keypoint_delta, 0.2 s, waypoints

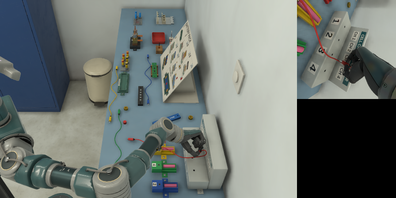R 220 925 652, 63 61 -48, 49 17 85, 0, tips 17 37 105, 19 57 108, 6 45 62, -10 43 56, -22 42 51. Base. Camera 1040, 1 69 72, 100 -1 0

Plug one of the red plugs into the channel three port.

R503519499501500501501500501t504525483i507472473m500499501r500499500l500500500 B500500500
